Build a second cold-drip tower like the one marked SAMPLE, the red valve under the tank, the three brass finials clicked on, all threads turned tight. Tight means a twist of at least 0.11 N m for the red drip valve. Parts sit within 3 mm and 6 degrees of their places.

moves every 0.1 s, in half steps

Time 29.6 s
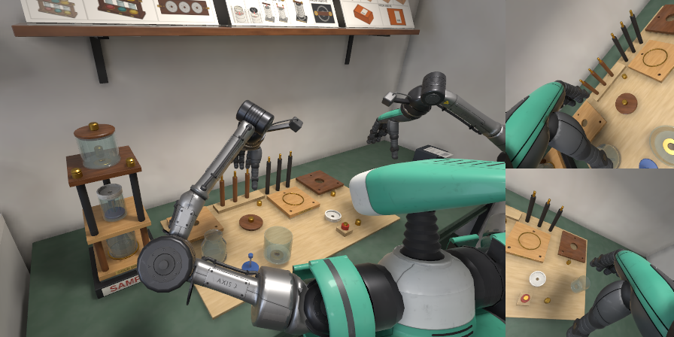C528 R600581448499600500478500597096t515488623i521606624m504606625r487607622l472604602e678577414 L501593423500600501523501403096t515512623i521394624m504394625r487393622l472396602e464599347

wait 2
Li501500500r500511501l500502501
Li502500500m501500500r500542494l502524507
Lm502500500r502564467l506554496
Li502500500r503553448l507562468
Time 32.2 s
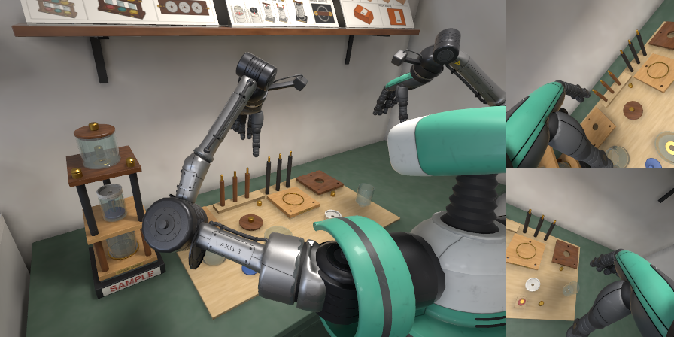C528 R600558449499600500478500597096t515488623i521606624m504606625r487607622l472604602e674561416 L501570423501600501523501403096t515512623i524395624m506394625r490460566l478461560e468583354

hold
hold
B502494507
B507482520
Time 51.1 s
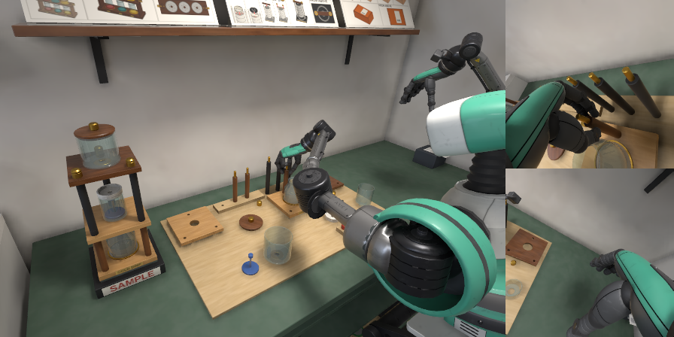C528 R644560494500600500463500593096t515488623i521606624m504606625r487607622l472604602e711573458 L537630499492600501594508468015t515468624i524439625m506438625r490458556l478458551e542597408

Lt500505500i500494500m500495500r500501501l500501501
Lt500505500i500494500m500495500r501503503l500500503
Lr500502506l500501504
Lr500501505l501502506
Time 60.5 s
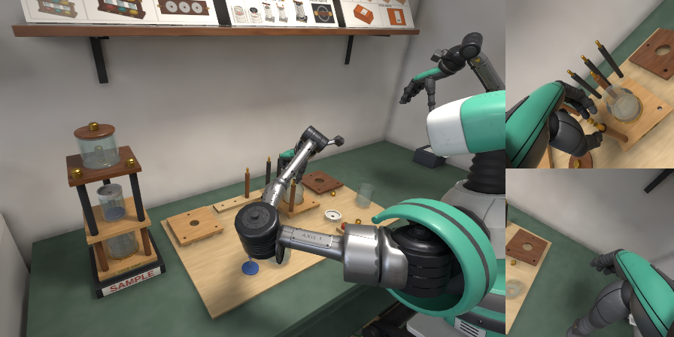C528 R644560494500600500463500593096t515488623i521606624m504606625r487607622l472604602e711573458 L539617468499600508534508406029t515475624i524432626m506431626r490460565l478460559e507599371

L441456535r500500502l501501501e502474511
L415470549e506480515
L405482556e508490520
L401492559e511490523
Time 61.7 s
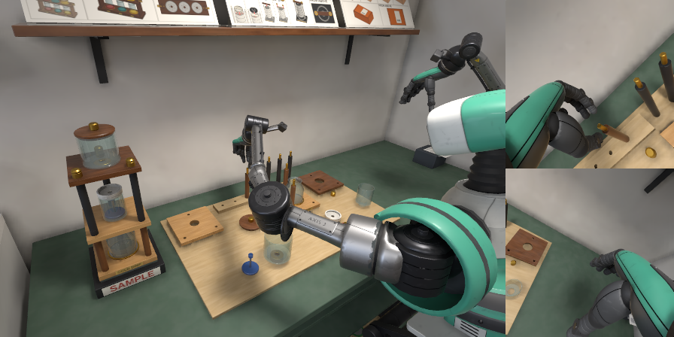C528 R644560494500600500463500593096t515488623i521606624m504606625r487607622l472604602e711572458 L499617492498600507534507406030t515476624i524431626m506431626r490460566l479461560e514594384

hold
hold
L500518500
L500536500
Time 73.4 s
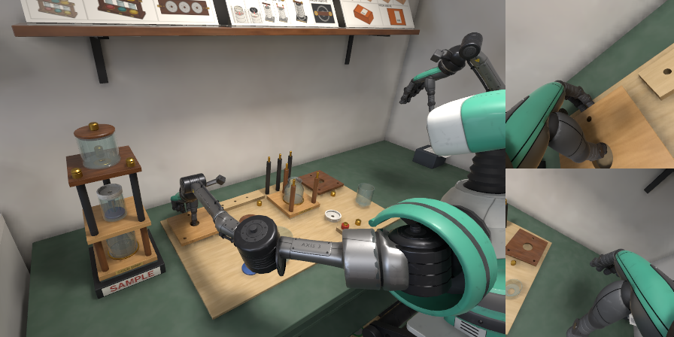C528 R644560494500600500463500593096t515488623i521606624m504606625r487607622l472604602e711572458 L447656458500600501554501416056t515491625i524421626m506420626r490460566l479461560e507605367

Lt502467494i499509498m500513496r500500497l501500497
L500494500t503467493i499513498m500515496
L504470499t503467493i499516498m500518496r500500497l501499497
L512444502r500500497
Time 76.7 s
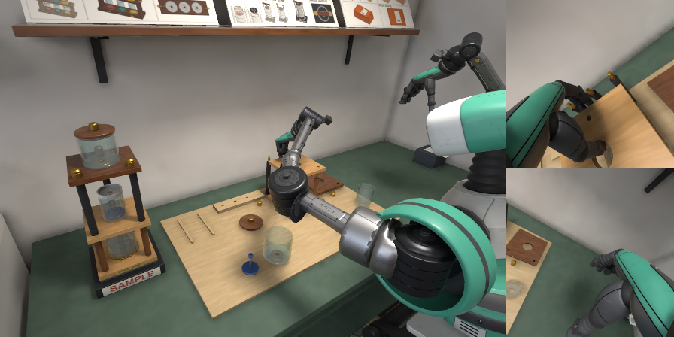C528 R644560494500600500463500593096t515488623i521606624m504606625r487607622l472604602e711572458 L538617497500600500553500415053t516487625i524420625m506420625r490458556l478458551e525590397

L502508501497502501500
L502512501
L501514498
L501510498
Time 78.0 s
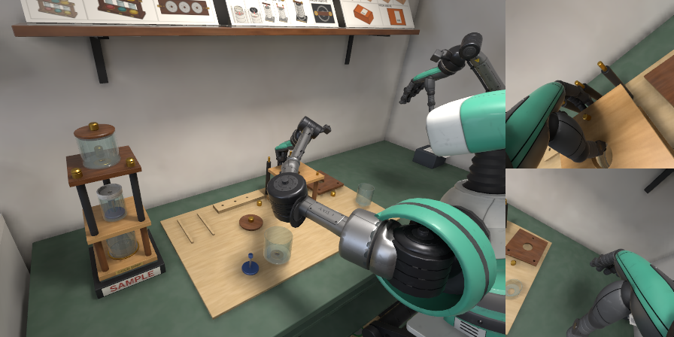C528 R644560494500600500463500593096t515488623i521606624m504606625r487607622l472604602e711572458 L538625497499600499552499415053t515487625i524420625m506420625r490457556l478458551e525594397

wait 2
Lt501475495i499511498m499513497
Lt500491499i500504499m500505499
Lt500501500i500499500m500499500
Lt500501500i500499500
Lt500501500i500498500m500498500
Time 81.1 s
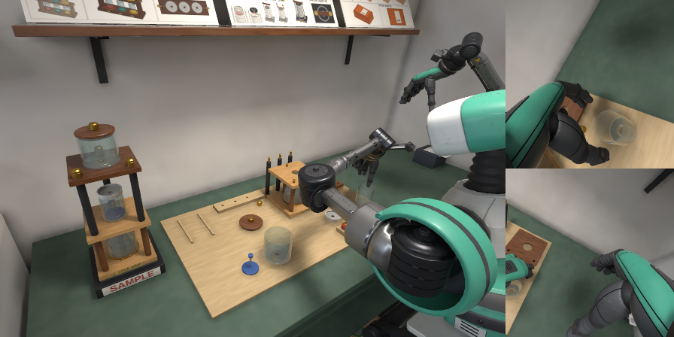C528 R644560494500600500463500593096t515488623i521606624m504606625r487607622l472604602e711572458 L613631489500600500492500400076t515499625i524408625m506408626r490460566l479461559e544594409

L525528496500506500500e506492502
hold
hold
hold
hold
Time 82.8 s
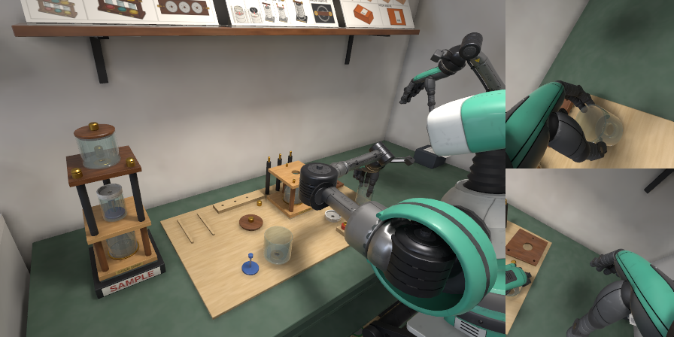C528 R644560494500600500463500593096t515488623i521606624m504606625r487607622l472604602e711572458 L614642488500600500490500401056t515489625i524418625m506419626r490460566l479461559e545593410

Lt500501500i500501500m500501500
Lt501488499i499508500m500506499r500499498l500499499
Lt502473496i499513499m500513497r500500497l501499498
L500494500t502464492i498518497m499517495l501499497
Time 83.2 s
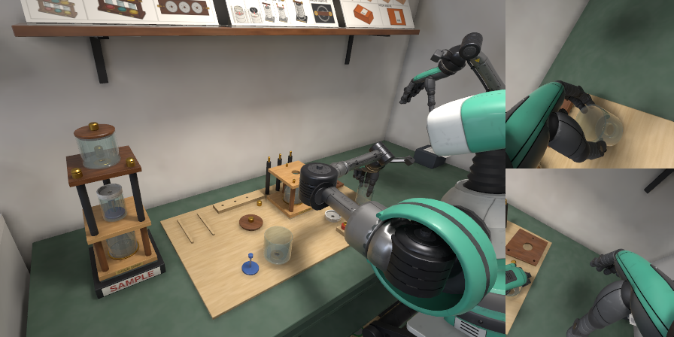C528 R644560494500600500463500593096t515488623i521606624m504606625r487607622l472604602e711572458 L614642488500600500490500401053t516488624i524420626m506420625r490460564l479461558e545593410

L496472501t502469494i499516498m499515496r500500497
L487446500501498498500t501472494r500500497l500500498
L467424497503496499500t501477496i499513498m500513497r500500497l500500498
L444414496500492500500t501481497i499511498m500510498r500500497l500500498
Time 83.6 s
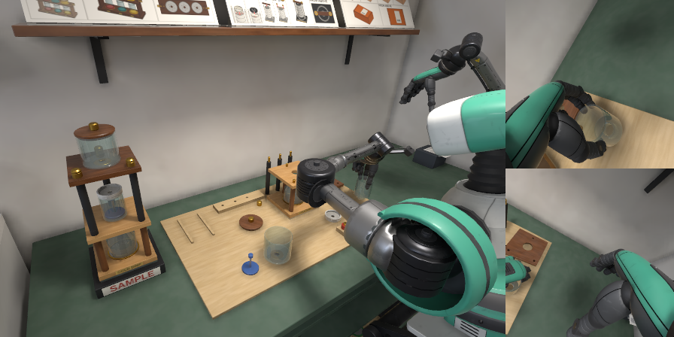C528 R644560494500600500463500593096t515488623i521606624m504606625r487607622l472604602e711572458 L610631488501600501492501400053t515488624i524421626m506420625r491460561l479460555e543589409

L427412498500490500500t501485499i499509499m500508499r500500497l500499498e459456477
L420418498500490500500t501488499i499507499m500506499l500499498
L417422501500490500500t501490499i499506499m500505499r500499497l500499498
L416424503497488501500i499505499l500499498
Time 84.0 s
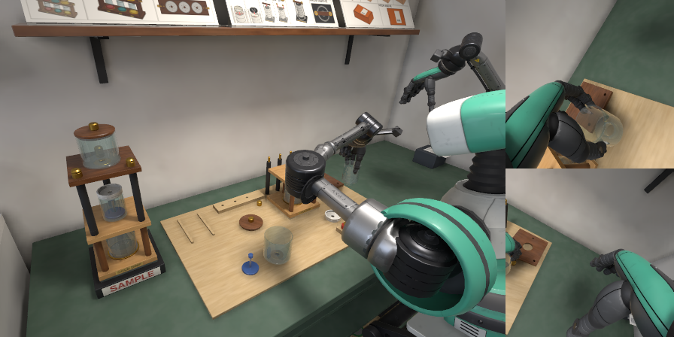C528 R644560494500600500463500593096t515488623i521606624m504606625r487607622l472604602e711572458 L594615488501600501499501400054t515490624i524421625m506421625r491460558l479459552e534582404

L415424509499488502500t501488499i499506500
L413428512500488500500t501485499i499507500m500506499r499499499l500499499
L409436511500488500500t501483498i499508499m500507498
L403446507500488500500r499498499e473478474
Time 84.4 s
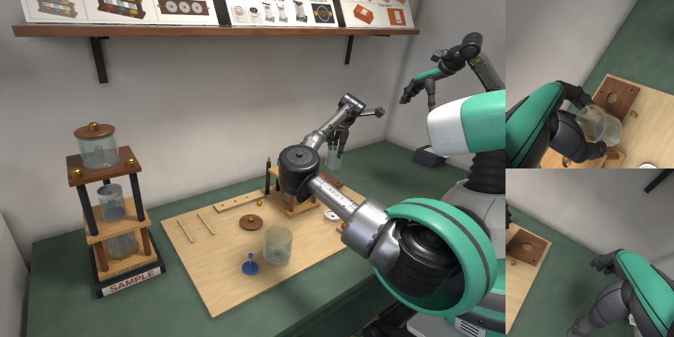C528 R644560494500600500463500593096t515488623i521606624m504606625r487607622l472604602e711572458 L577601490501600501507501400054t515489624i523421625m506421625r490459556l478458551e530577399

L396462500500490500500t500484499e466488469
L389478496500494500500t500485499m500507499e460496463
L389496489499496502500
L393506486
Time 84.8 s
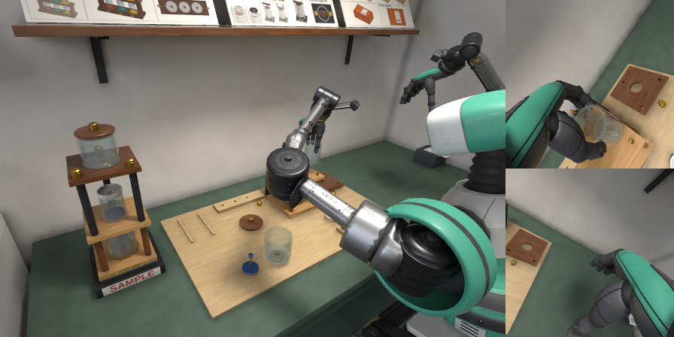C528 R644560494500600500462500593096t515488623i521606624m504606625r487607622l472604602e711572458 L555598489500600501512501401054t514489624i523421625m506421625r490457556l478458551e522576392

L413520487500498500500
L439528492
L472522497
hold
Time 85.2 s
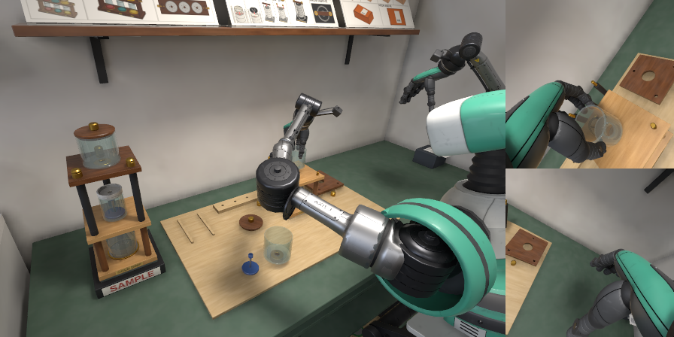C528 R644560494500600500463500593096t515488623i521606624m504606625r487607622l472604602e711572458 L544602487501600501512501401054t514489624i523421625m506421625r490457556l478458551e517580387

L501498498
hold
hold
hold
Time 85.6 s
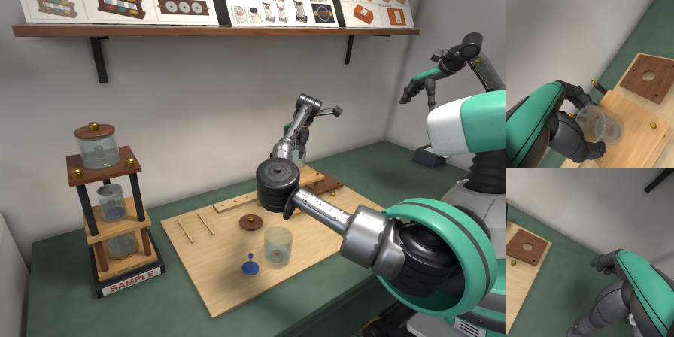C528 R644560494500600500463500593096t515488623i521606624m504606625r487607622l472604602e711572458 L544602487500600501512501401054t514489624i523421625m506421625r490457556l478458551e516580387

L502504501497500501500
L503508503496500501500
L503514503
L502520501
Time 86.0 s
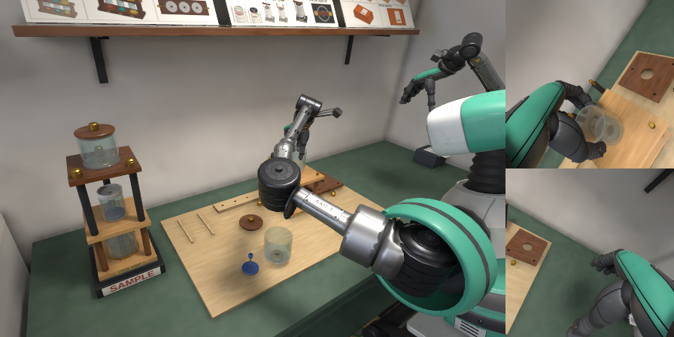C528 R644560494500600500463500593096t515488623i521606624m504606625r487607622l472604602e711572458 L544604487500600499512499401054t514489624i523421625m506421625r490457556l478458551e517580388

L499526497
L499528497
L500520500
hold
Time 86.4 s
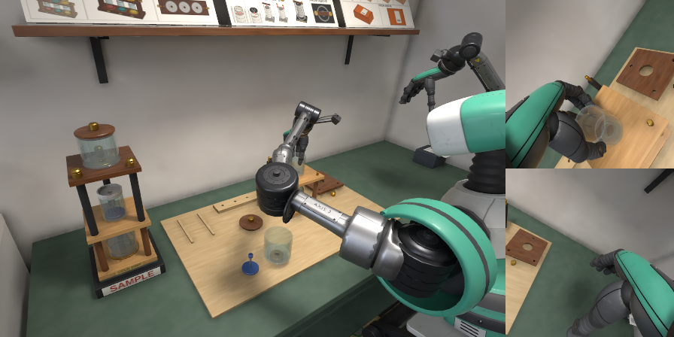C528 R644560494500600500463500593096t515488623i521606624m504606625r487607622l472604602e711572458 L544609487500600499512499401054t514489624i523421625m506421625r490457556l478458551e516583387

hold
L501500498
hold
Lt501492500i500504500m500503500
Lt500501500i500501500m500501500
Li500499500m500499500
Lt500501500i500498500m500498500
Lt500501500i500497500m500497500
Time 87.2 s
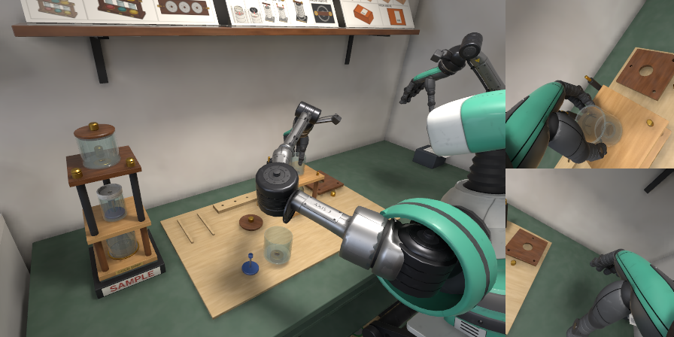C528 R644560494500600500463500593096t515488623i521606624m504606625r487607622l472604602e711572458 L544609487500600499512499401058t514492625i524419625m506418626r490457556l478458551e516583387

Lt500503500i500497500m500497500
Lt500507500i500491500m500491500r500500503l501502502
Lt500505500r500501504l500501503
Lr500502507l501502505
Ll500501504
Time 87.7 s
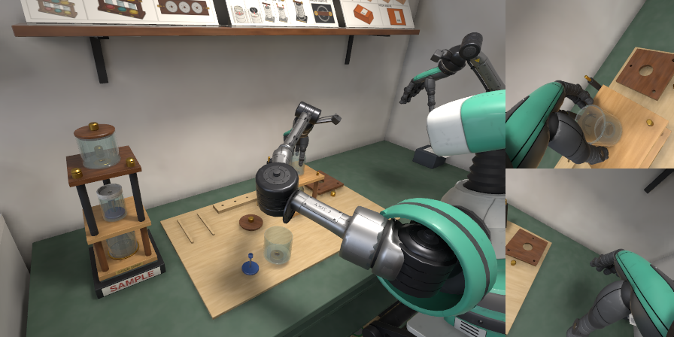C528 R644560494500600500463500593096t515488623i521606624m504606625r487607622l472604602e711572458 L544609487500600499512499401072t514497625i524410625m506410626r490459560l478459554e516583387

L500486500r500500504
L500462500r500500502l500500502e506476502
L493450489t501495500i500506500m500505500r500500503l501501503
L481456470t501489500i500512500m500511500
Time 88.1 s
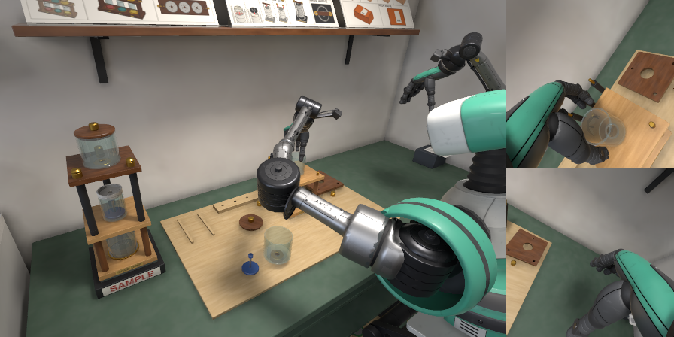C528 R644560494500600500463500593096t515488623i521606624m504606625r487607622l472604602e711572458 L544603487500600499512499401071t515496625i524411625m506410626r490459564l478461558e517580387

L463476443t500489500i500512500m500512500
L444488422t500489500i500512500m500512500
L435498406t500490500i500512500m500513500
L433504399t500490500i500507500m500511500e450514398
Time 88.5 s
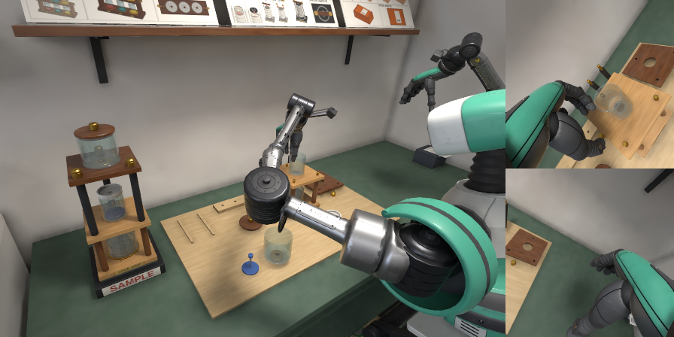C528 R644560494500600500463500593096t515488623i521606624m504606625r487607622l472604602e711572458 L536600475500600500512500401046t515485625i524425625m506424626r490459566l479461560e509581374

L438510398t500491500i500505500m500506500e458514395
L442518399t500497499i500503500m500503499e467516393
L448530400500500500500t501487497i499510498m500508497r500500498l500499498
L456544400t500500499i500501500m500501500r500501500l500499500
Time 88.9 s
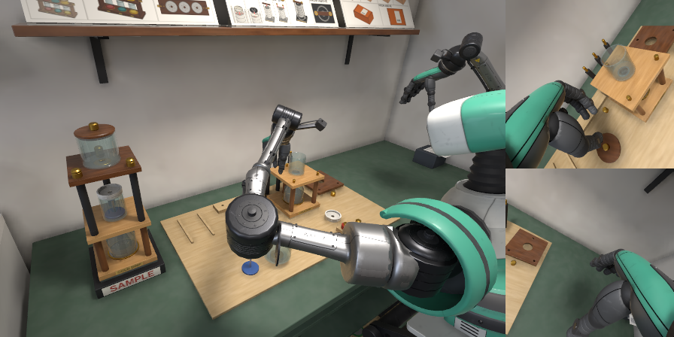C528 R644560494500600500462500593096t515488623i521606624m504606625r487607622l472604602e711572458 L524603455500600500512500401028t515475624i524432625m506432625r490459566l479461560e502585352

L466556402t500492498i500503499m500504499r500500499l500500499
L469562405t499504501i501496501m500496501r500500501l500500501
L469564407
L464564407t500504502r500500501
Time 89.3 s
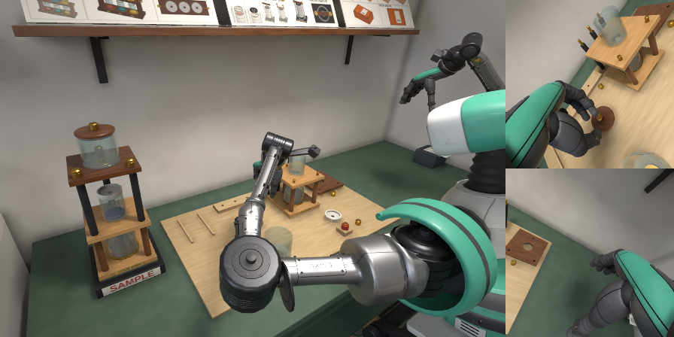C528 R644560494500600500462500593096t515488623i521606624m504606625r487607622l472604602e711572458 L516616434499600501512501401023t515472623i524434625m506434625r490460566l478461559e502589329

L462562407i500499500
L460558408501500498500
L458560407
L457562409
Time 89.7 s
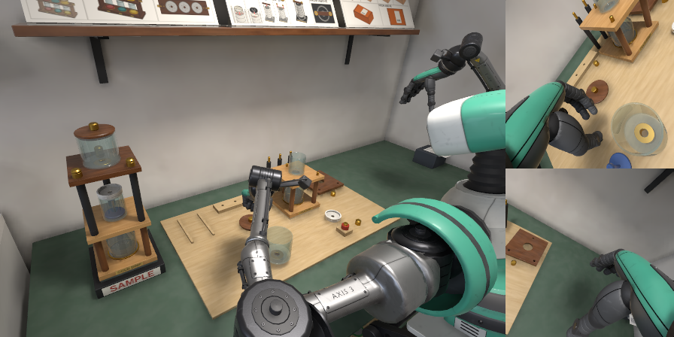C528 R644560494500600500463500593096t515488623i521606624m504606625r487607622l472604602e711572458 L509628415500600501513501401026t515474625i524433625m506433625r490460566l478461559e510588307

L463562422e548488430
Re503498497 L473558442e536496451
L484544467
L493520485
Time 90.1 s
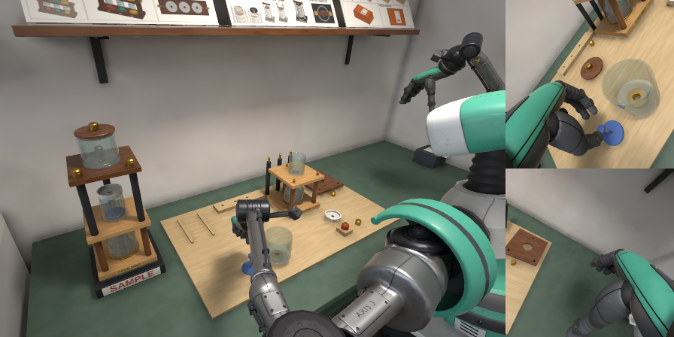C528 R644560494500600500463500593096t515488623i521606624m504606625r487607622l472604602e711572458 L503639403500600501512501401026t515474625i524433625m506433625r490460566l478461559e518586295

hold
L500500500
hold
hold
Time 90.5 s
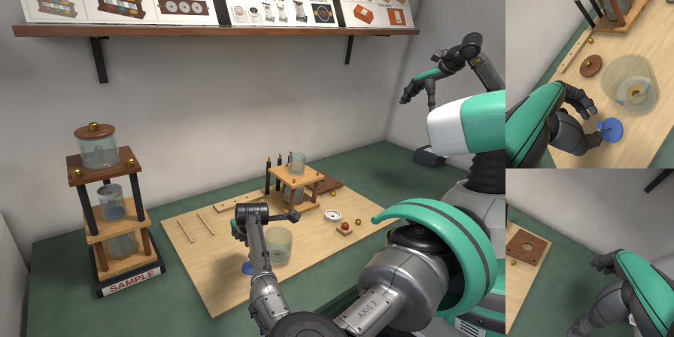C528 R644560494500600500463500593096t515488623i521606624m504606625r487607622l472604602e711572458 L503640402500600501512501401026t515474625i524433625m506433625r490460566l478461559e518586295

hold
L500510500
L500522500
L500530500
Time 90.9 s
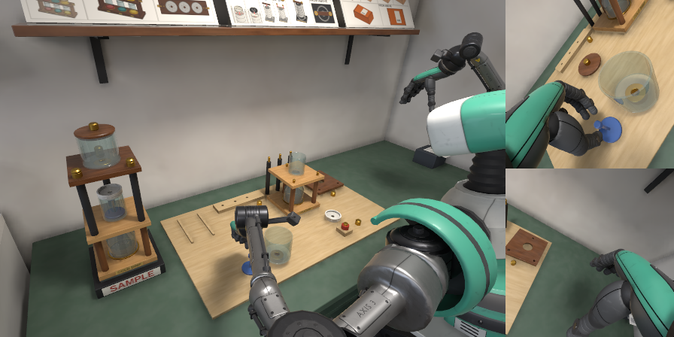C528 R644560494500600500463500593096t515488623i521606624m504606625r487607622l472604602e711572458 L503643403500600501512501401026t515474625i524433625m506433625r490460566l478461559e518586295

L500528500
hold
L500506500
hold
Lt500494499i500504500m500504500
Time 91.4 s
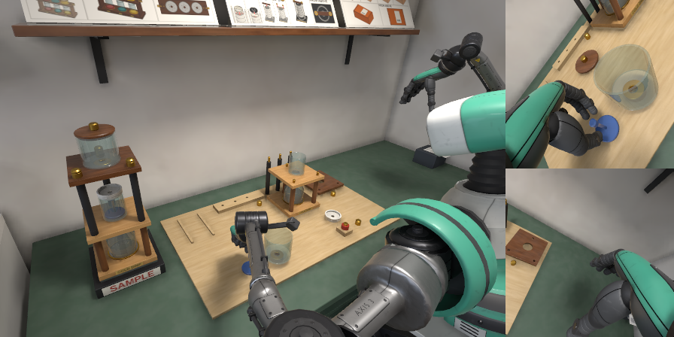C528 R644560494500600500463500593096t515488623i521606624m504606625r487607622l472604602e711572458 L503646403500600501512501401026t515474625i524433625m506433625r490460566l478461559e517586296

hold
Lt500494500i500504500m500504500
Li500504500m500504500
Lt500497500i500504500m500504500
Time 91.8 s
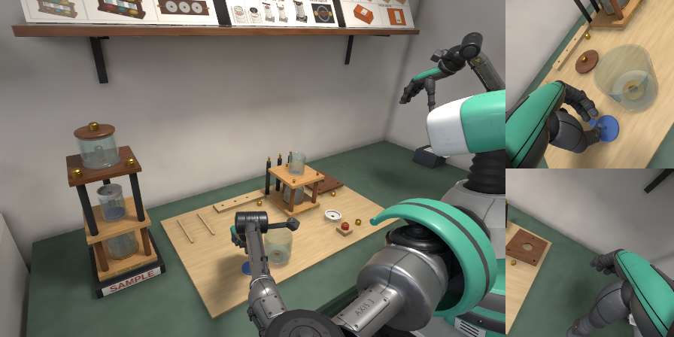C528 R644560494500600500463500593096t515488623i521606624m504606625r487607622l472604602e711572458 L503646403500600501512501401016t515468624i524437625m506437625r490460566l478461559e517586296

Lt500496500i500504500m500504500
Lt500496500i500505500m500504500
Lt499500500i500501500m501500500
Lt501488496i499505498m500505498r500500498l501500499
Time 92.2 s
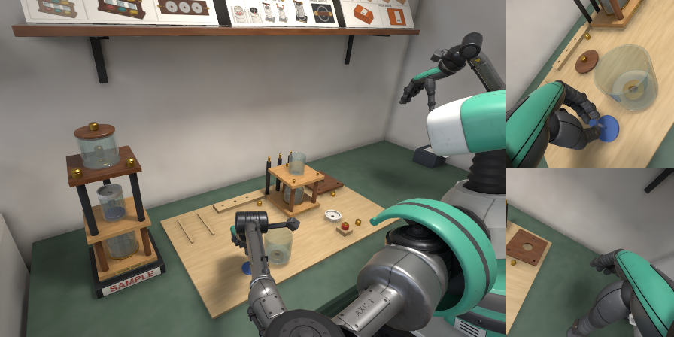C528 R644560494500600500463500593096t515488623i521606624m504606625r487607622l472604602e711572458 L503646403500600501512501401009t515465625i524442625m506441625r490460566l478461559e517586296

Lt503477490i497510496m499510495r500500497l501500497
L499484502t503473488i497512495m499513494
L499454508t503476489r500500497
L498426525i498514495m500513494r500500497l501500498
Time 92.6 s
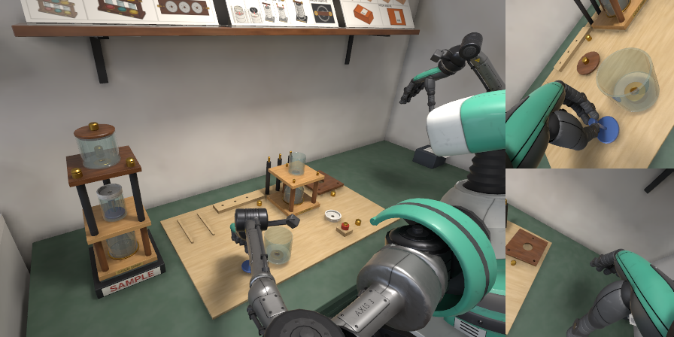C528 R644560494500600500463500593096t515488623i521606624m504606625r487607622l472604602e711572458 L502643403500600501513501401004t516461623i523442625m506442625r490460563l479461557e517586296

L499410546t502477490l501499498
L499406565t502478490i498513495r500500497l500499498
L503406577t501479491i497512495m499512494l500500498
L509408577t501481492i497510496m499511495r500499497l500500498
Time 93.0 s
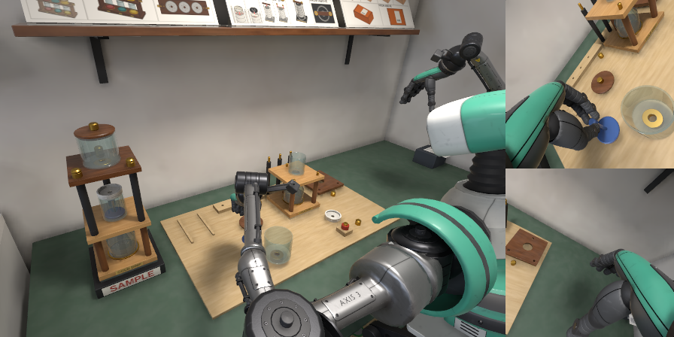C528 R644560494500600500463500593096t515488623i521606624m504606625r487607622l472604602e711572458 L502625415500600501512501401004t516461623i524443625m506442625r490460560l479460554e510588307

L517406574t501482493m500510495l500499498
L527404569t501483493i499509496r500499498l500499498
L539406566r500499498e474482595
L548416569t501483494m499509496l500499499
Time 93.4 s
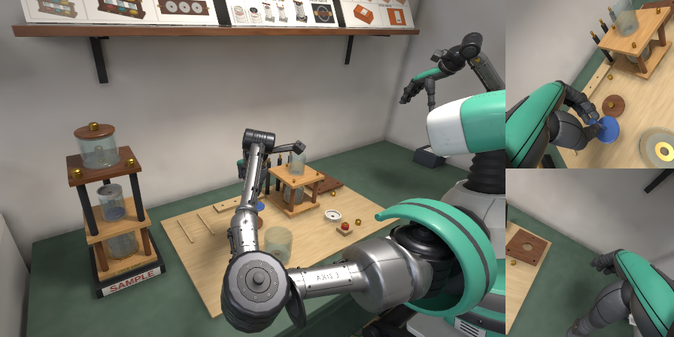C528 R644560494500600500463500593096t515488623i521606624m504606625r487607622l472604602e711572458 L507606429501600501512501401004t516462623i524443625m506442625r490459557l478459552e503588326

L554428578i498508497r500499499l500499499
L559446586t500483493r499499499
L563456594
L564466596
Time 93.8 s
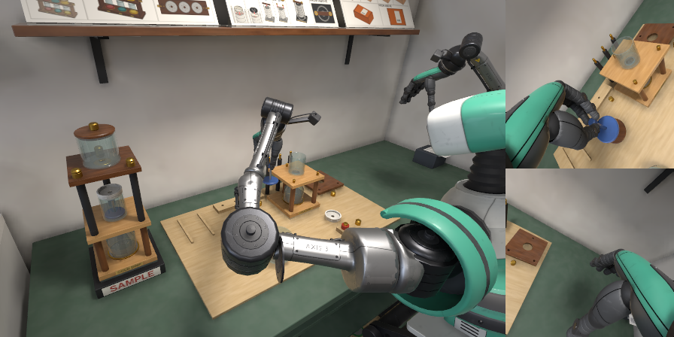C528 R644560494500600500463500593096t515488623i521606624m504606625r487607622l472604602e711572458 L518594446501600500512500401004t516461623i524443625m505442625r490458556l478458551e501583348

L564472598e522470607
L564476598i498509497m501510495r500499500e531468602
L563478600
L565482601
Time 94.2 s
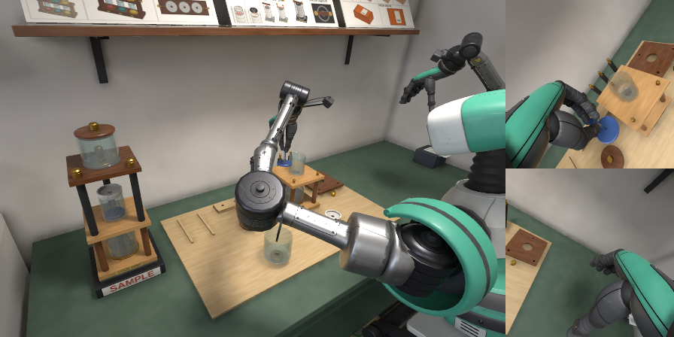C528 R644560494500600500463500593096t515488623i521606624m504606625r487607622l472604602e711572458 L531589465501600500512500401004t516461623i524443625m506442625r490457556l478458551e507577369

L565488601
L557498592
L546510575
L530514548
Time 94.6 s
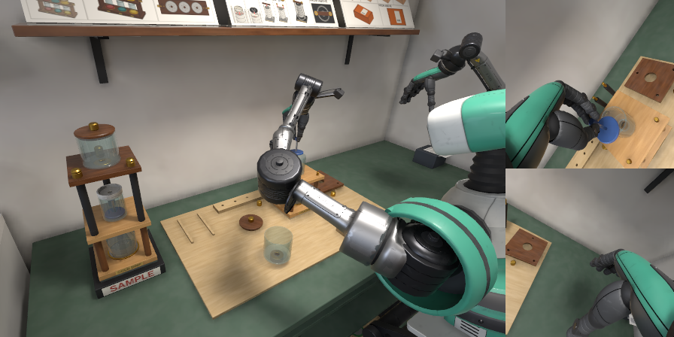C528 R644560494500600500463500593096t515488623i521606624m504606625r487607622l472604602e711572458 L543588484501600500512500401004t516461623i524444625m506442625r490457556l478458551e518574387

L514508522
L501502504
Lt500484494i498508497
L499500497502500501500
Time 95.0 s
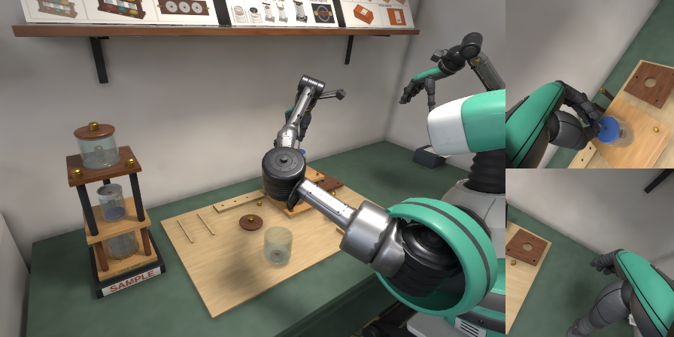C528 R644560494500600500463500593096t515488623i521606624m504606625r487607622l472604602e711572458 L544589487501600501512500401004t516461623i524444625m506442625r490457556l478458551e519574389

hold
hold
L498500499502500501500
L499502497504500499500t499485494i498507497
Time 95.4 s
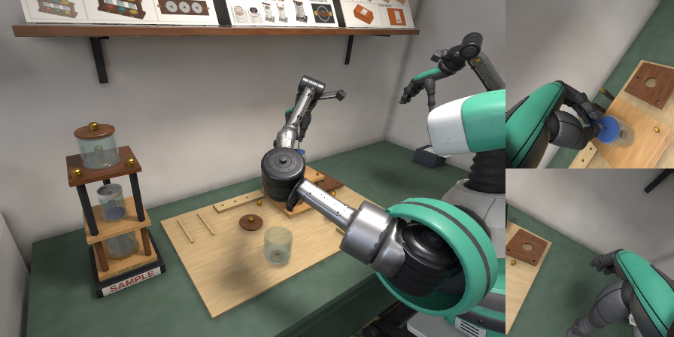C528 R644560494500600500463500593096t515488623i521606624m504606625r487607622l472604602e711572458 L544589487500600502512502401004t516462623i524444625m506442625r490457556l478458551e519574388

L501504496506500500500e489500488
L501504496506500500500
L501502496506500500500
L501504498504500499500
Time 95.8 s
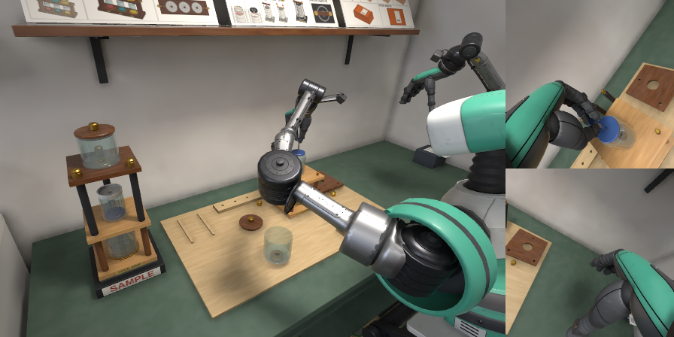C528 R644560494500600500463500593096t515488623i521606624m504606625r487607622l472604602e711572458 L544590486500600506513506401004t516462623i524444625m506442625r490457556l478458551e517575386

L501508498
L500514500t500484493i498508497m499511494
L500522500
L500530500
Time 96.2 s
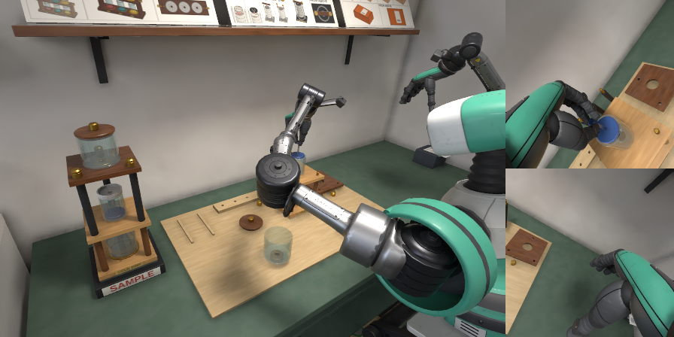C528 R644560494500600500463500593096t515488623i521606624m504606625r487607622l472604602e711572458 L544594486500600507512507401004t516462623i524444625m505443624r490457556l478458551e516577385

L501534498t500482493
L501536498t500481492i498509496m500512494
L500536500t500480492i497510496
L500536500
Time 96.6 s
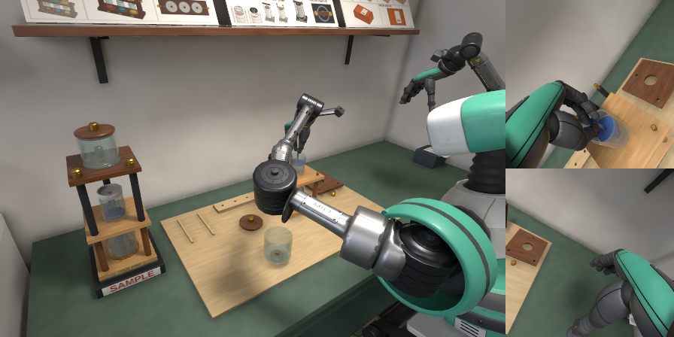C528 R644560494500600500463500593096t515488623i521606624m504606625r487607622l472604602e711572458 L544601486500600507512507401003t516462623i524444624m506443624r490457556l478458551e515580384

L500536500
L501534498
L501520498
Lt499481492
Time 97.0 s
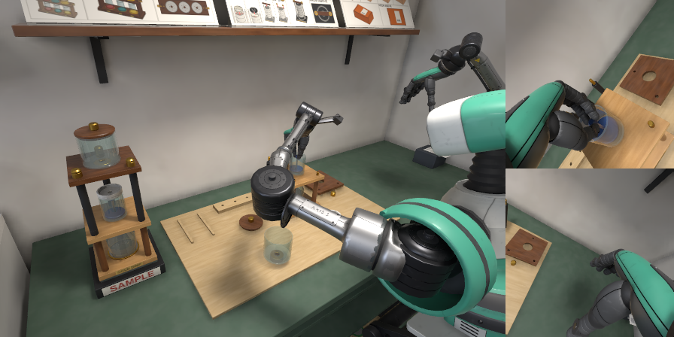C528 R644560494500600500463500593096t515488623i521606624m504606625r487607622l472604602e711572458 L544607486500600507513507401004t516462623i523444625m506443624r490457556l478458551e514583384

L500500500
hold
hold
L500482500
L500466500t499482493i498509497e504480501
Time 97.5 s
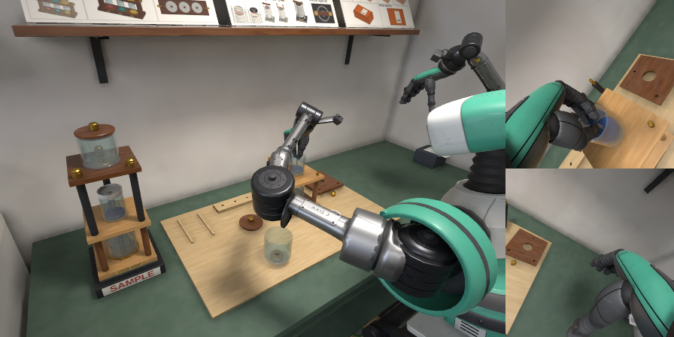C528 R644560494500600500463500593096t515488623i521606624m504606625r487607622l472604602e711572458 L544606486500600507513506401004t515462623i523444625m506443624r490457556l478458551e514583384

L500454500e506474502
L501454498
L501454498
L500454500t499483493m500511494
